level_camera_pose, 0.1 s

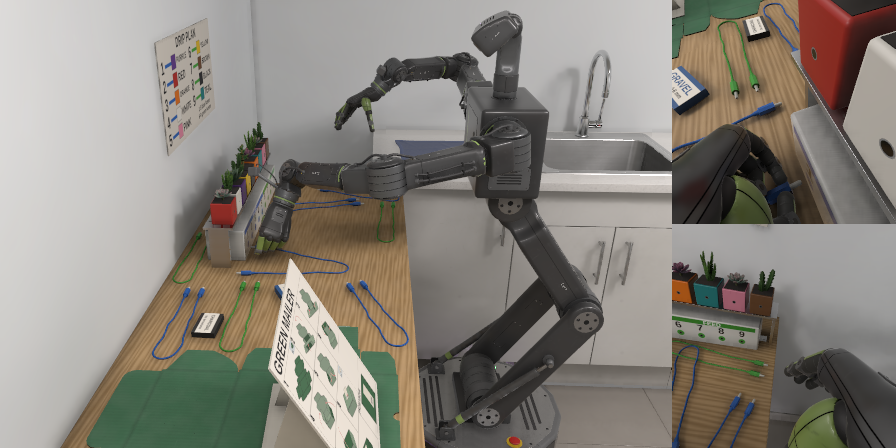R 57 565 2012, -14 90 -40, -95 0 32, 96, tips 15 -12 123, 21 106 124, 4 106 125, -13 107 122, -28 104 102. L -211 751 1498, -41 89 20, 5 -20 98, 1, tips 18 -35 106, 18 -57 108, 6 -45 63, -10 -43 56, -22 -42 51. Base. Camera 764, 0 41 91, 100 1 0
R514641753486590460405500532096t500500500i500500500m500500500r500500500l500500500 L447688625459589520505480598001t500500500i500500500m500500500r500500500l500500500 B500500500

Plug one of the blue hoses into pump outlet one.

L447688625459589520505480598000t501495498i501505497m500501501r501500500l501501501
